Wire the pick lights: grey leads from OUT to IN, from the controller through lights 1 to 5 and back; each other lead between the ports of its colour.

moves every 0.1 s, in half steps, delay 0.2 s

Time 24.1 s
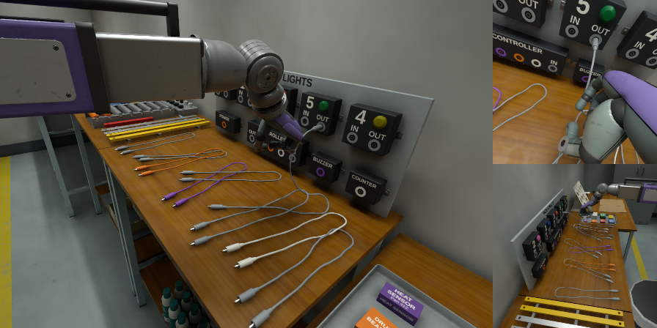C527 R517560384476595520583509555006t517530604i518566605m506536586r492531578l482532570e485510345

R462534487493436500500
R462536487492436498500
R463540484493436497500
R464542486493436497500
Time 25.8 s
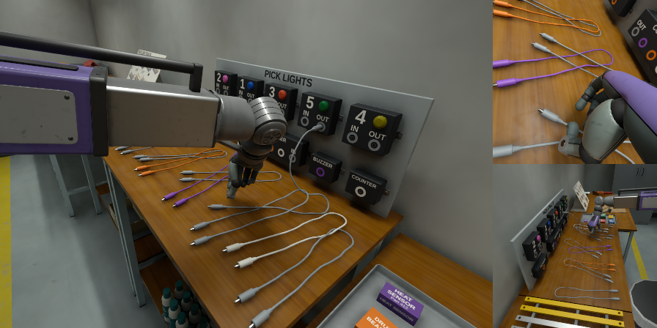C527 R496584375480596482496517598006t517530604i518566605m506536586r492531578l482532570e489528346

R473526496t500501500i500498499
R466540496t501507497i502492496m500499498r500499498l501500499
R469544497499500498500t500502500i500498500m500500501r499500500l500501501
R479542497t500504498i501495498m500499499r500500499l501500499
R489536498t499498502i499502502m500501501r500500501l500501501
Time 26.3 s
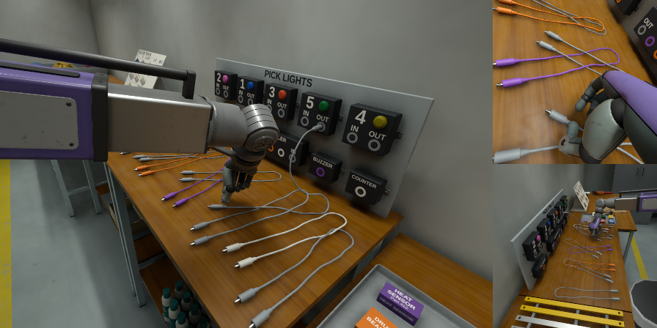C527 R492589375480596482496517598000t518533603i519561603m506536586r492531577l482532570e484533346

R496530498
R499524498
R499514498
Ri499502502
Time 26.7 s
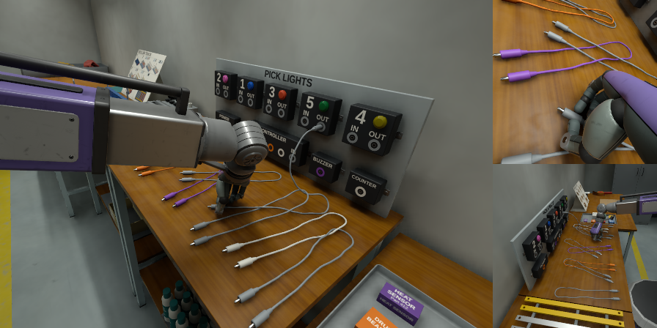C527 R490596375480596482496518598001t517533604i518561604m506536586r492531578l482532570e482538346

Rt501503500i500499502
Rt500505500i500497502
Ri500497501
Rt500505497i500498500m500499500r500500499
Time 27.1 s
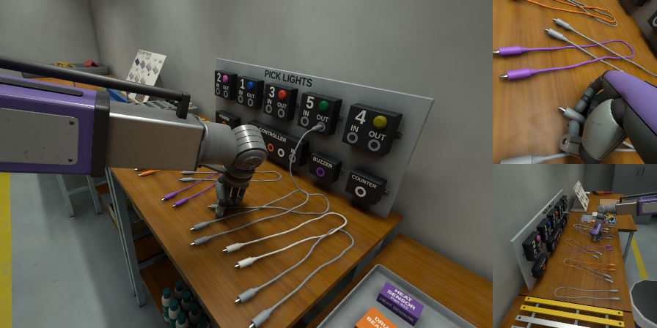C527 R490597375480596482496517598000t517533604i519559602m506537586r492531578l482533570e482539346

Rt502515490i502489493m500498496r500499496l501499497
Rt504524483i505481485
Rt504525482i504480484m500498496r500499496l502499496
Rt504526482i503479483m500498496r500499496l502500496
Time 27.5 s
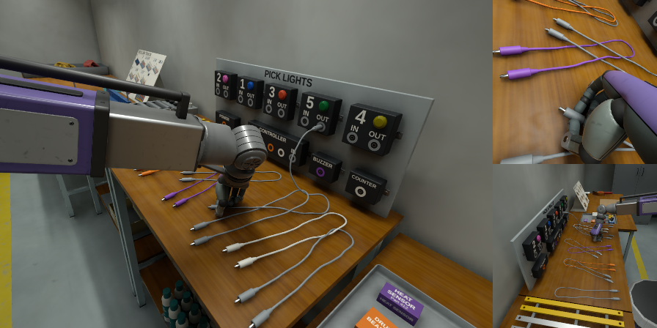C527 R490597375480596482497518598000t517536603i521557602m506535585r492531577l482532569e482539346

Ri504479484m500498496r500499496l502500496
Rm500499496r500499496l501499496
Rm500499496r500499496l501499496
Rt505525481i505479483m500499496r500499496l500499496
